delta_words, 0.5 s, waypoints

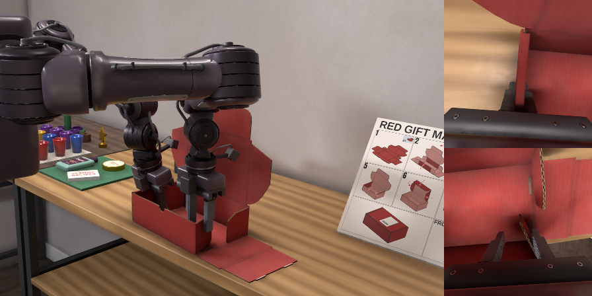R -36 485 1142, 0 100 0, 67 0 -74, 47. L -141 525 1324, 21 96 20, 67 0 -74, 9. Base. Camera 543, 1 26 96, 100 -3 0

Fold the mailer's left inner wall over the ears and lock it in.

R left 43 up 3 away 4 tipaway 0 close 3 L left 1 down 6 tipaway 0 close 9
